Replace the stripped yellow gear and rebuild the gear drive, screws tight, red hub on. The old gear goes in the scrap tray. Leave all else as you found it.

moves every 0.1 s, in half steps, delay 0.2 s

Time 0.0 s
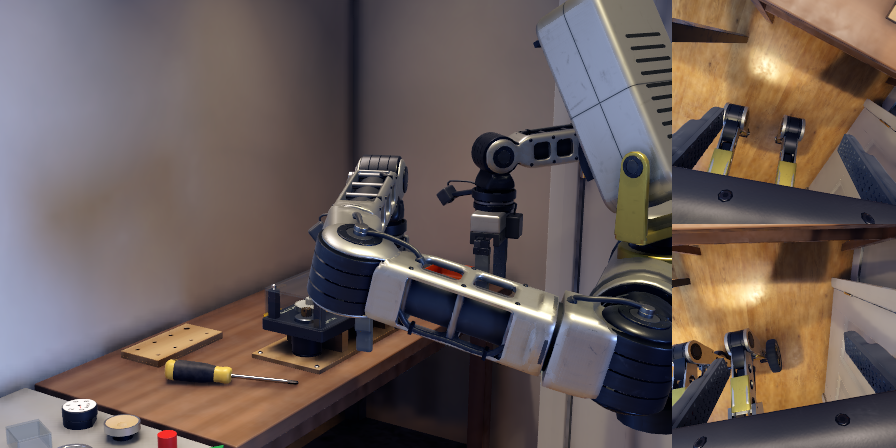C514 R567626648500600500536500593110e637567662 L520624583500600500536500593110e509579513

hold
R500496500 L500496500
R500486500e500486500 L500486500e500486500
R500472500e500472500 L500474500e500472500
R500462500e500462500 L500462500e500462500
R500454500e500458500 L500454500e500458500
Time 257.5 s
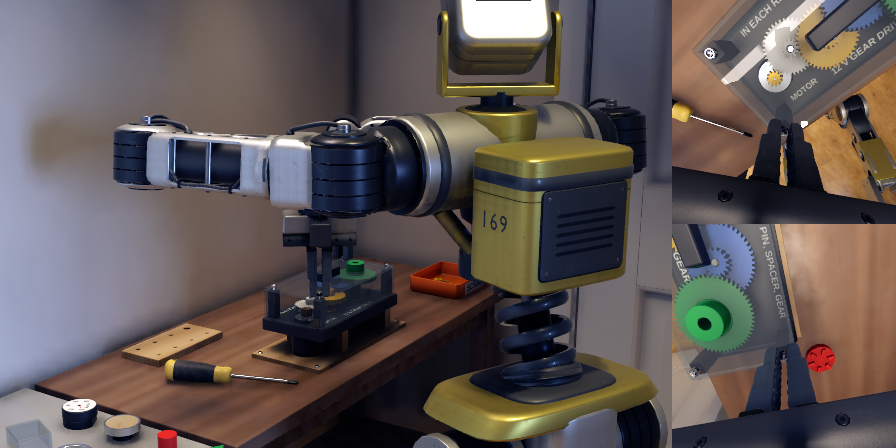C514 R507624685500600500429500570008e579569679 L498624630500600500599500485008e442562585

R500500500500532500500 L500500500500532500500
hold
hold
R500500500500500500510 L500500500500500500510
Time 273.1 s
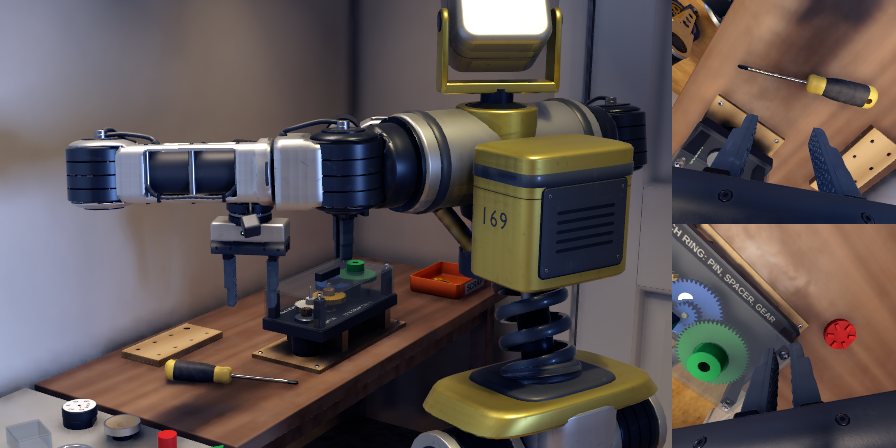C514 R507624685500600500458500591013e579569678 L471625618500600500400500493050e433562557

L476514488500394500500
L476512488500394500500
L477514490500396500500
L481518491500408500500
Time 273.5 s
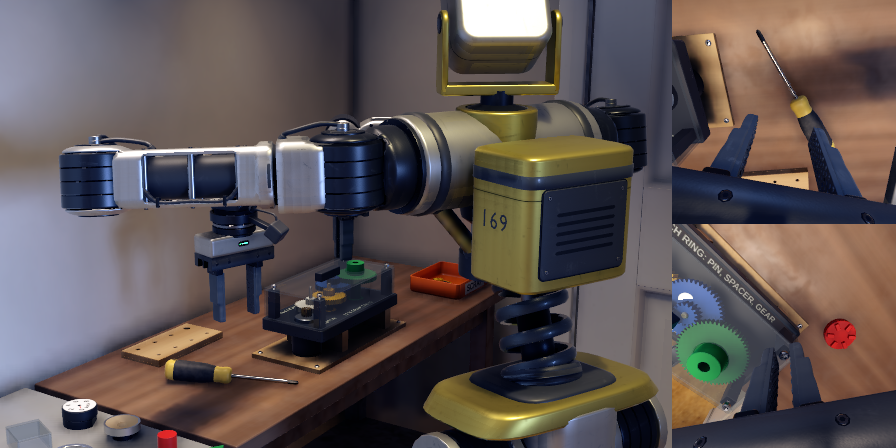C514 R507624685500600500458500591013e579570678 L466629615501600500437500422050e433564551

L483524492498426501500
L488530495500456500500
L493532498
L497522497
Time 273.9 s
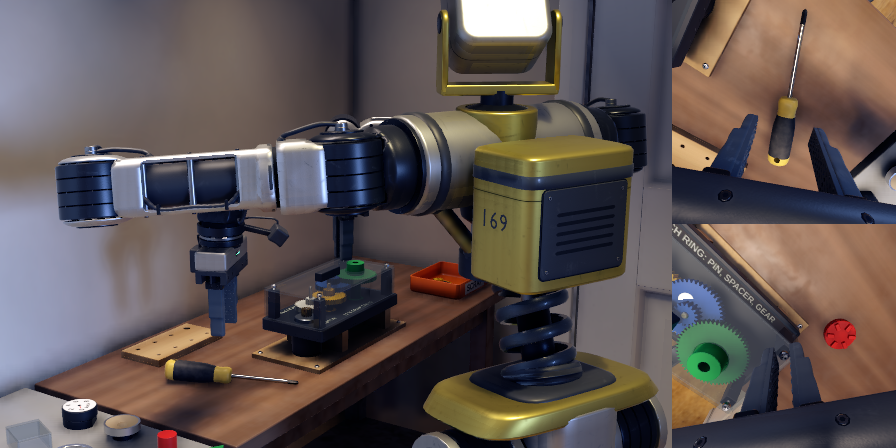C514 R507624685500600500458500591013e579570678 L462634614501600500487500401050e433566548

hold
L500500500
hold
L500502500
L500516500
L498534499
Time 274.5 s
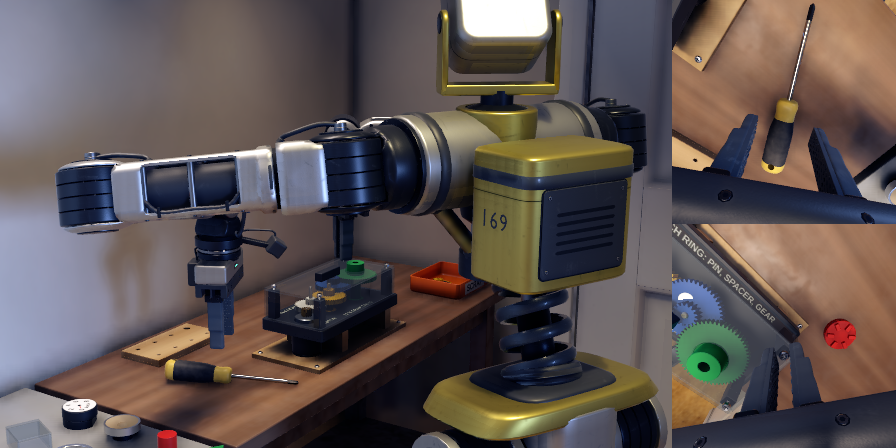C514 R507624685500600500458500591013e579570678 L462637613501600500488500401050e433567548

L497550497e502512508
L499556498500502500500
L500550500
L500538500
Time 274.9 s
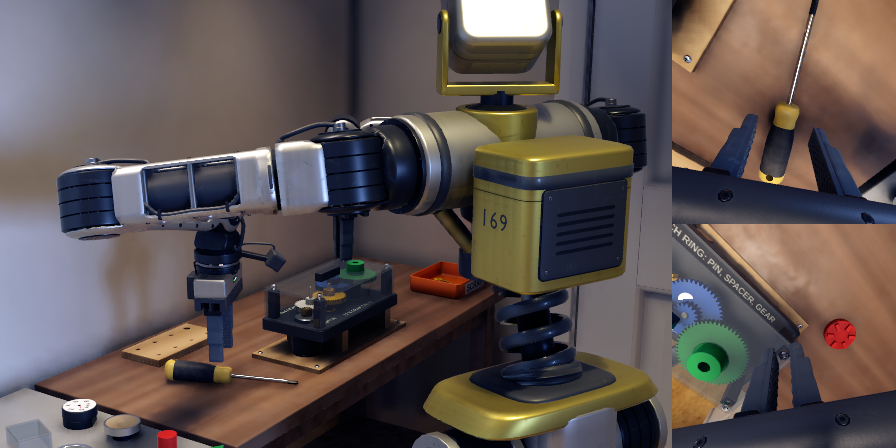C514 R507624685500600500458500591013e579570678 L461645613501600500488500401050e433570550

L500522500
hold
hold
L500500500500500500460
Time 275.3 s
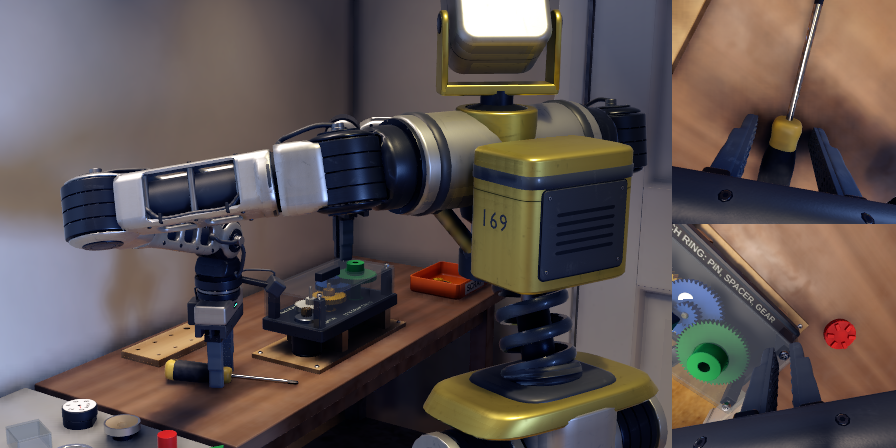C514 R507624685500600500458500591013e579570678 L461652613501600500487500401050e434573551

L500500500500500500460
L500500500500500500460
L500500500500500500474
hold
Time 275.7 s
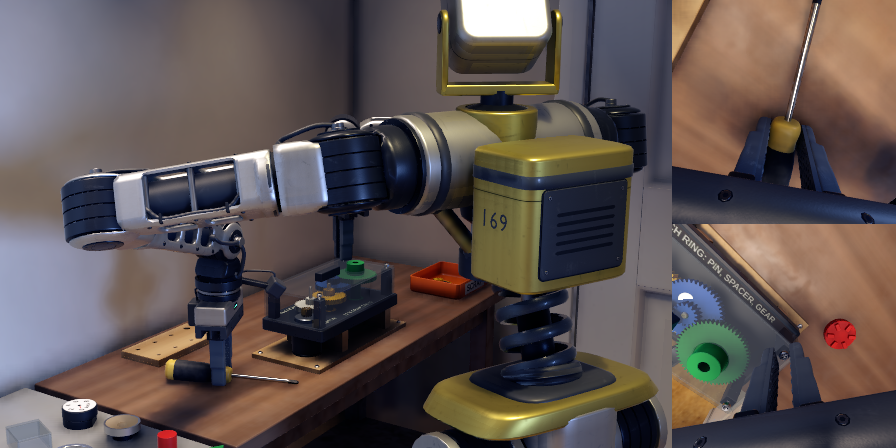C514 R507624685500600500458500591013e579570678 L461652613501600500487500401026e434573551

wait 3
R499484498 L500486500
R499466496500496500500 L500470500501502502500
R499456490503476497500 L503456503501512504500
R500458484506450490540 L506448509502524508500
R497464480513422486540 L509450518504542514500
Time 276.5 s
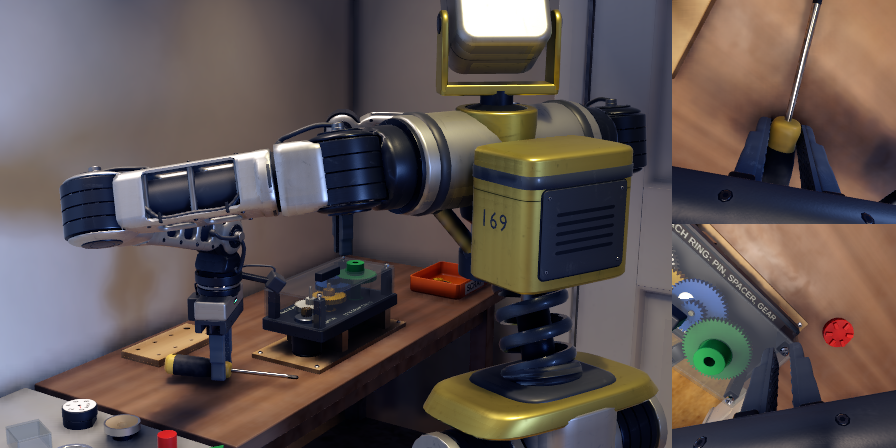C514 R507619684501600500455500589013e578566679 L461648613500600500485500401026e433571550

R497468480519404485538 L513456526505560517500
R494468479522398488500 L515456527509566518500e499476521
R492466477523396492500 L516456529513568517500
R489464474524396496500 L518458530514568515500
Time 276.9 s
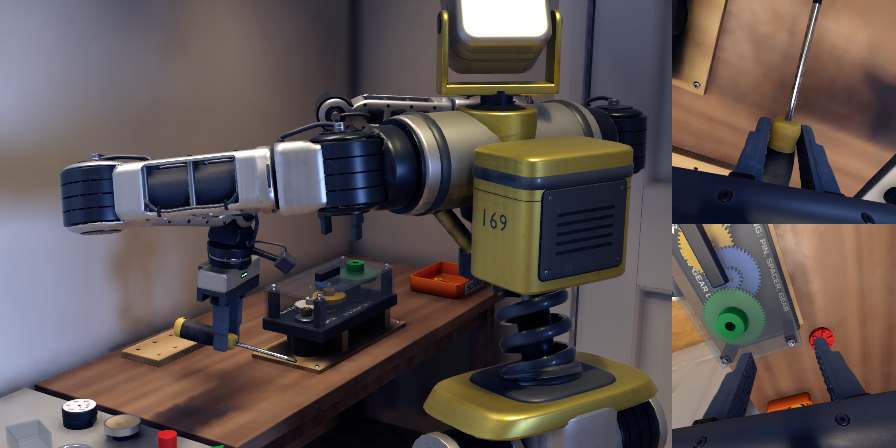C514 R506611680506599514411499546056e575560678 L464637617490599506450500413026e433566554

R485464473525396500500 L520458530516568514500
R482466472522396506500 L521456532518566512500
R483464467522396511500 L521456532519566509500
R483464465519396516500 L523456531520568507500
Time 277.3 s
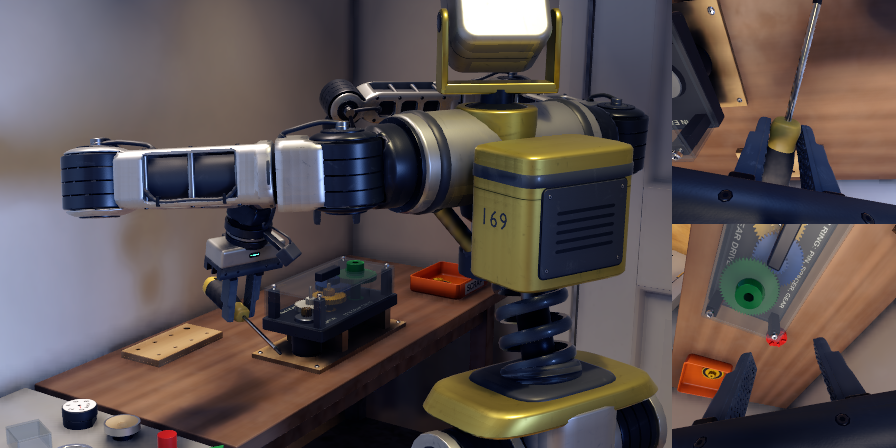C514 R503604674489594532405500468056e579554679 L468628624486596524414500450026e433563553

R481464461515394519500e561498513 L526456528519568503500e497484472
R481464460512394522500e570506513 L527454530521568501500e499482471
R484462457506396523500 L526456528522568498500
R488466456502402522500 L526458526520564497500
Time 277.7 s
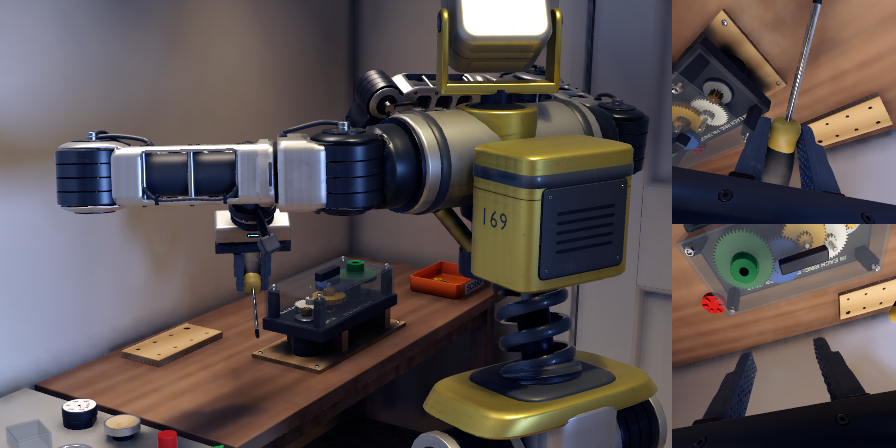C514 R499596666454586521458500409056e593554682 L474618630500591542400501499026e433560547

R491466457500406523500 L527460522519560495500
R493468458495410522500 L527460522516560492500
R496470462493416519500 L526460520516560490500
R498476468493432514500 L523468515514550492500
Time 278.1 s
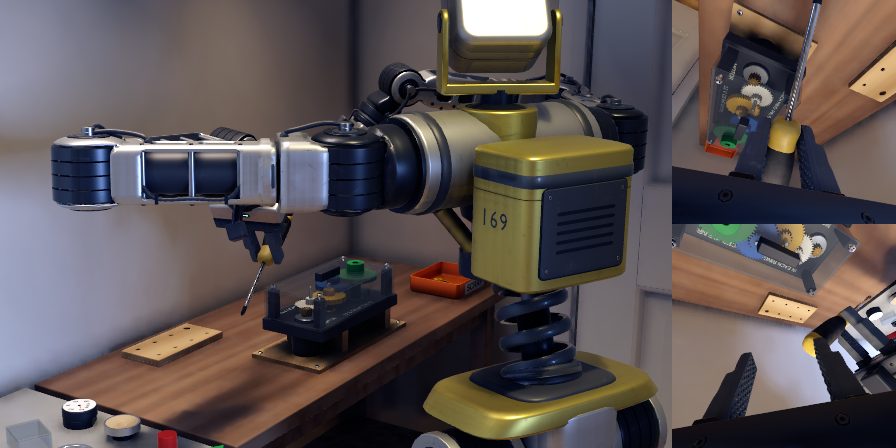C514 R497588657439576481530500404056e599561683 L480609636526583550411501546026e433559544

R500484477494454510500 L515478509509534496500
R501492487497476505500 L509488504503518497500
L504496501501508498500
hold
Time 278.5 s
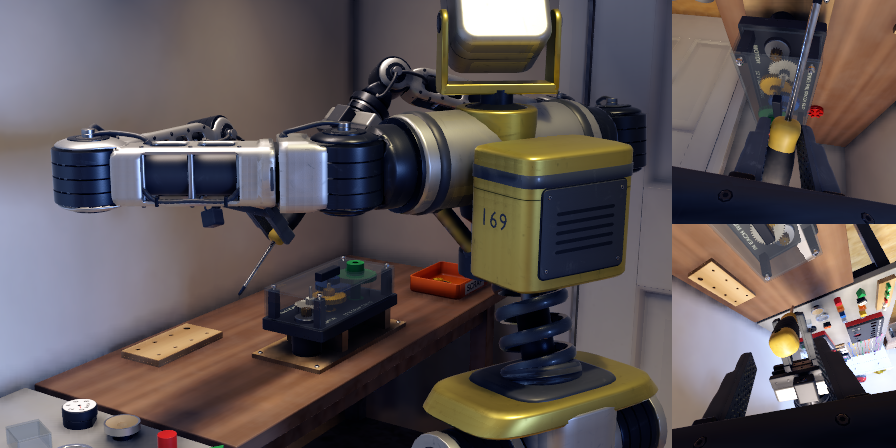C514 R496583651447569451568500426056e594565682 L484602639546577545430500571026e433560547

hold
R494508493
R486518487
R475532478
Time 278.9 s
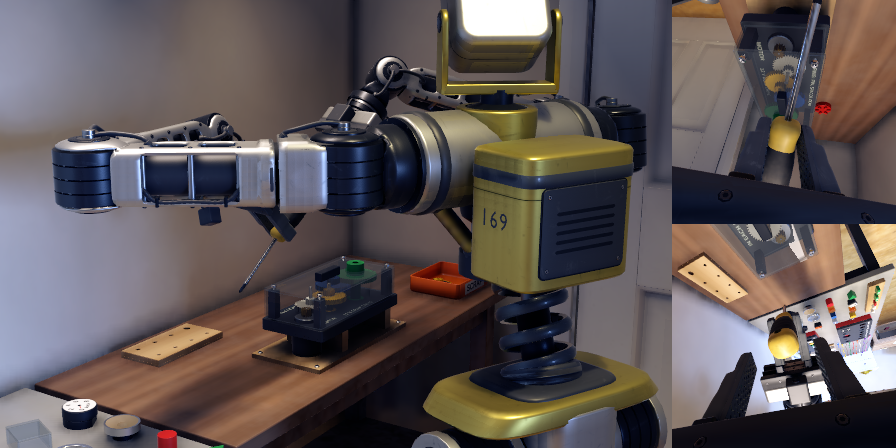C514 R496583650447569451569500427056e594565682 L484602639547576544431500573026e433560547

R467542469
R469542469
R475534476
R481526482
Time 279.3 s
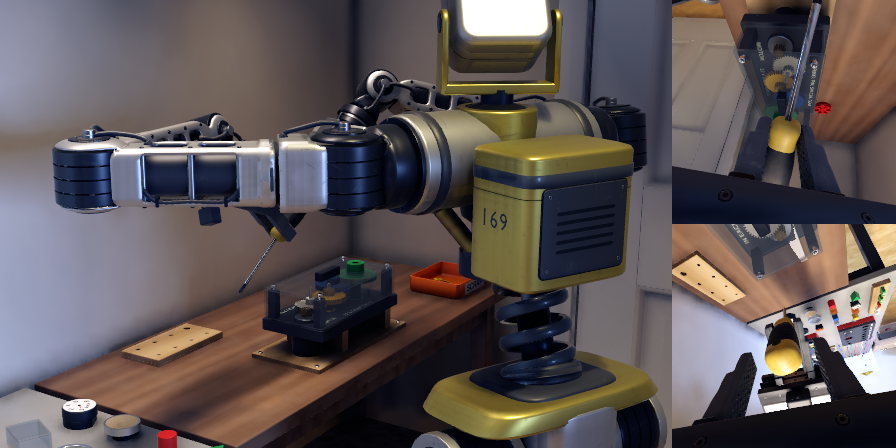C514 R490591645448569450569500427056e588569681 L484602639547577544431500573026e433560547

R486518487
R492510492
hold
hold
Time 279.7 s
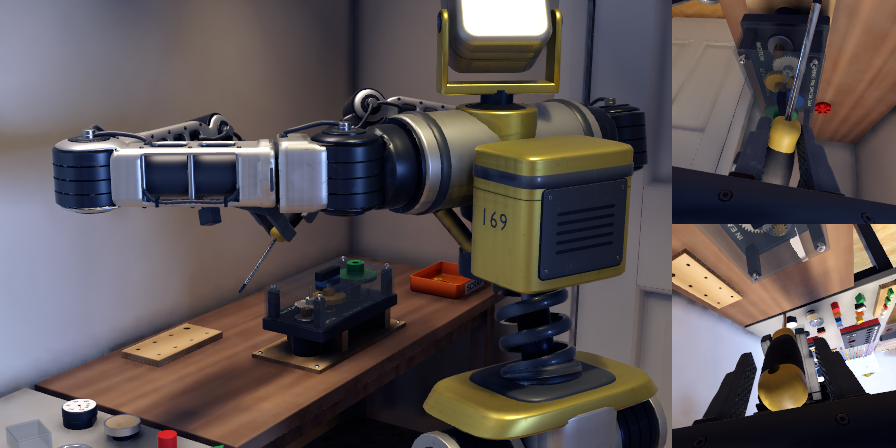C514 R486596641447569451569500427056e585571680 L484602639547577544431500573026e433560547

R502498501500500500460
R502498501500500500460
R500500500500500500460
R499500498500500500490
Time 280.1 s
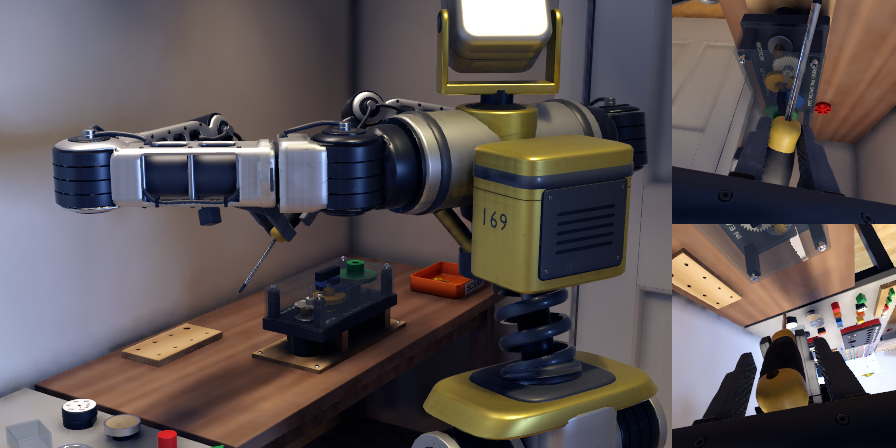C514 R486596641447569451568500427034e585571680 L484602639547577544432500573026e433560547

R499500498500500500490
R500500500500500500490
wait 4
L500500500500498500520
hold
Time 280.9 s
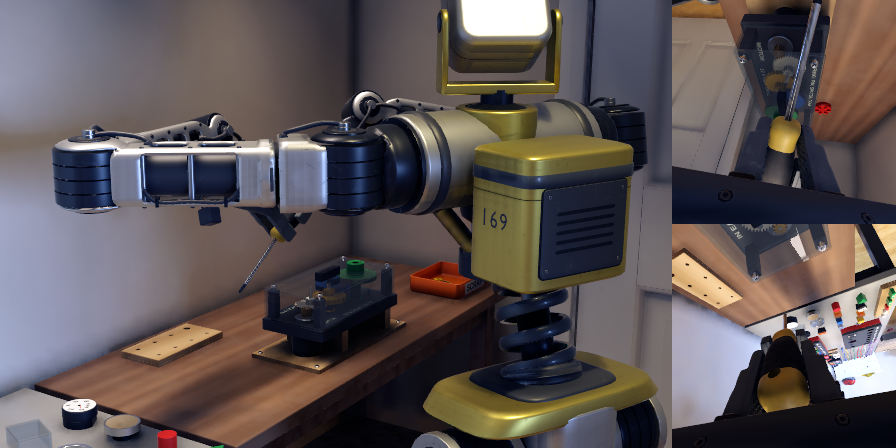C514 R486596641447569451568500427033e585571680 L484602639547577544432500573026e433560547

hold
hold
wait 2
L495492495
L489482490
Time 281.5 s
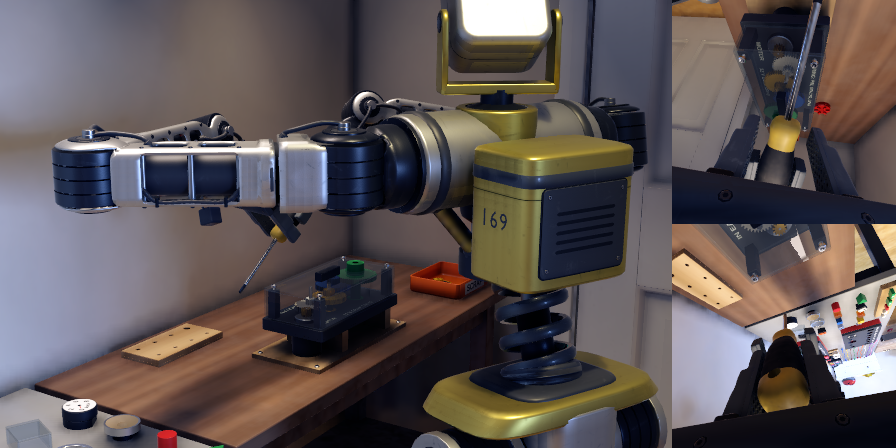C514 R486596641447569451568500427033e585571680 L484602639547577544431500572046e433560547

L481470482
L477462477
L480466480
R502498501 L486478485498502501500
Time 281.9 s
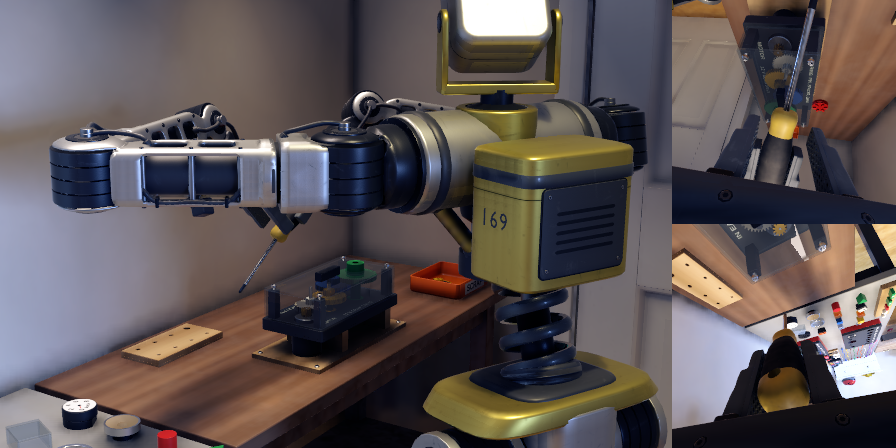C514 R486596641447569451568500427033e585571680 L480596635547576545431500572046e433559542

R505496511503498495500 L488494485497510503500
R511490524510496489500 L488506476494522508500
R522478546518494483500 L477518459488540518500e500492508
R533470570526492474500 L465526439484558527500e499492513
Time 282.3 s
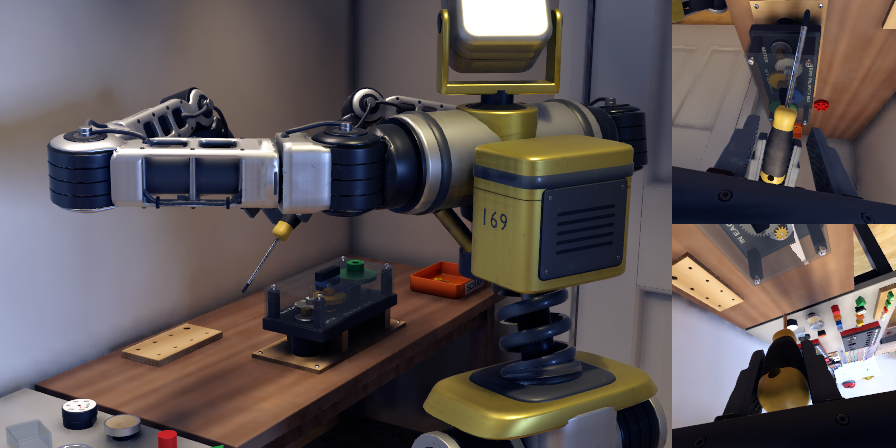C514 R488595644451573452570500428033e585568680 L477594631548579539437500578046e433558540

R540464589535488468500 L452532422484576535500e500494506
R545460598540486464500 L439538411487590543500e500496500
R548460603542488464500 L432538408494594549500e502500485
R549466605545488465500 L433536412503592549500e506504461
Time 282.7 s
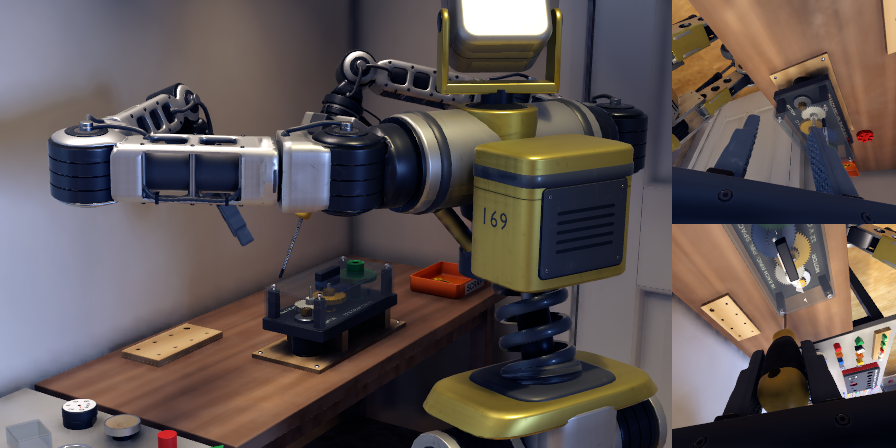C514 R496587662473591469575500434033e581554680 L466601615537593506488499599046e433557541

R545476598541488468500 L439532427507582542500e510504446
R538490581536490474500 L450526443511568532500e515504438
R522510550523494486500 L467516461510548522500
R507524519 L481510476506530513500
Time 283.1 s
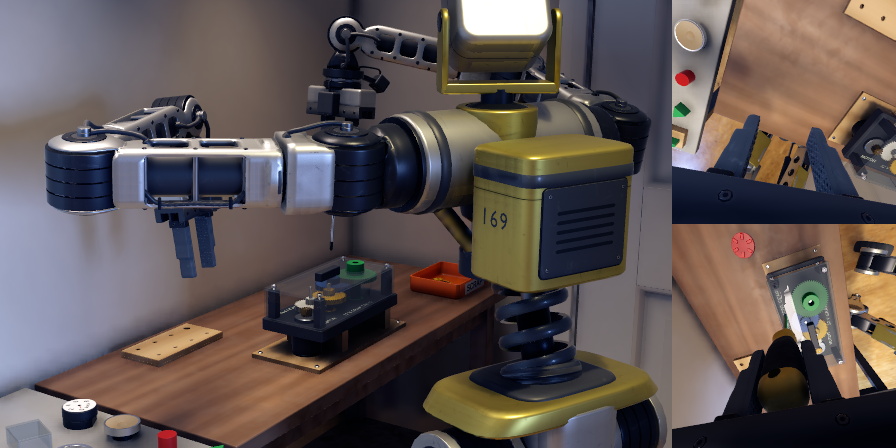C514 R506582682497600497581500441033e578543677 L453608599506600497548499588046e435558530

R502522506 L491506490502514506500
L498502499501504502500
hold
hold
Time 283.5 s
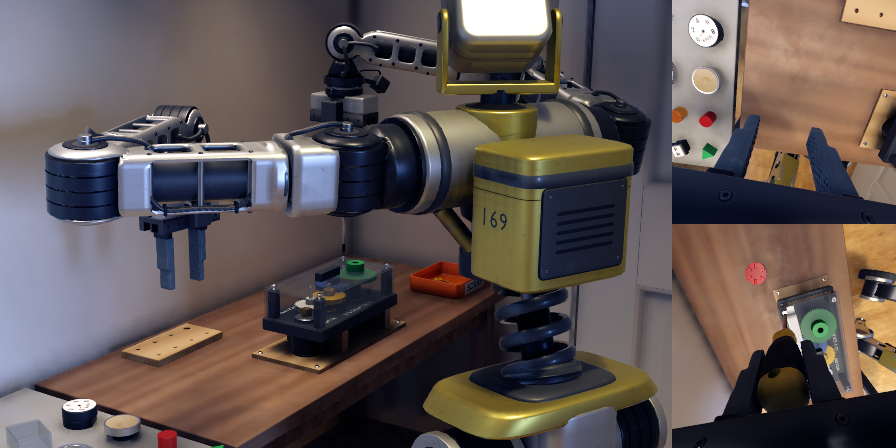C514 R507586685499600501581501442033e578544677 L451609596500600500560500580046e437558525

R500502500500534500500 L500500500
R500504500500568500500
R500502500500580500500
R499502498500574500500
R500506500500546500500
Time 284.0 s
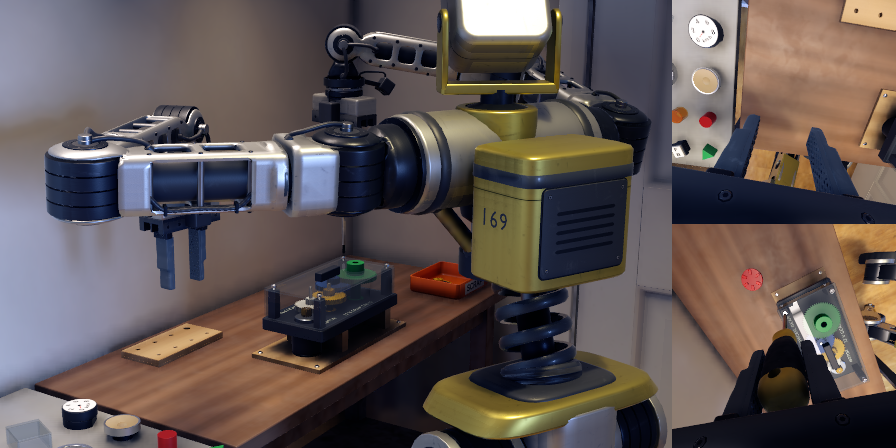C514 R507586685500600501558501418033e578543677 L451609596500600500560500580046e437558525

R500510500
R500514500
R500514500500500500500
R500512500
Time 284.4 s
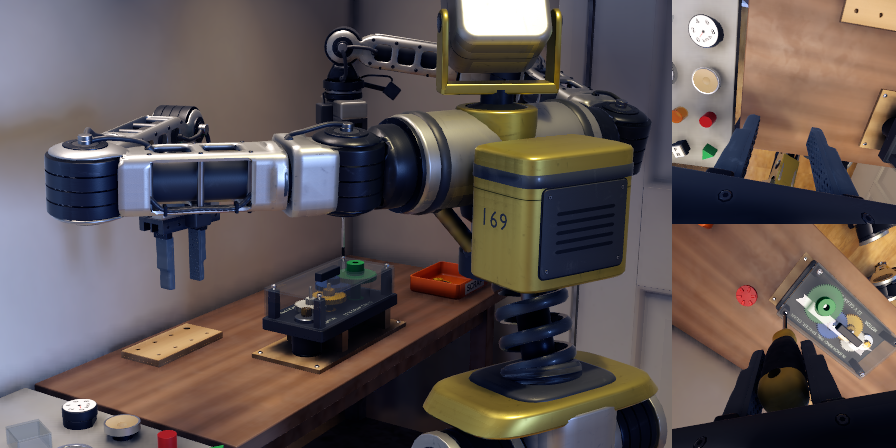C514 R507588685500600501533501406033e578544677 L451609596500600500560500580046e437558525

hold
hold
R500512500498524499500
R500512500498550501500
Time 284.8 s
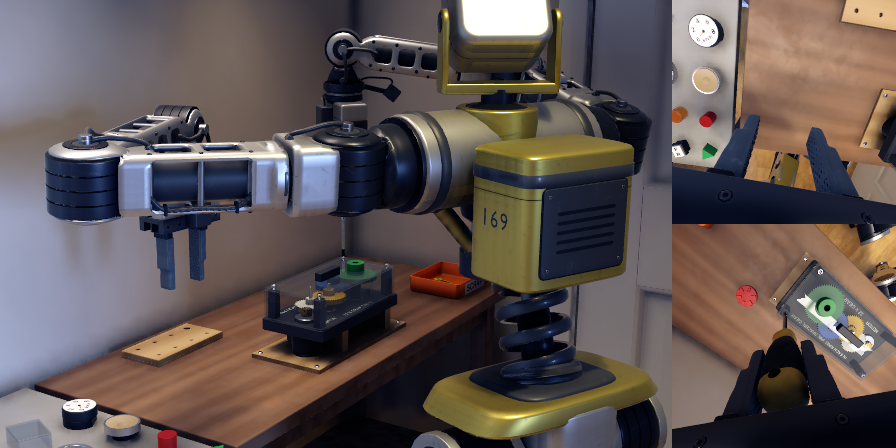C514 R507588685500600501533501406033e578544677 L451609596500600500560500580046e437558525

R500512500500558500500
R500512500498560501500
R500512500498560499500
R500512500498560499500
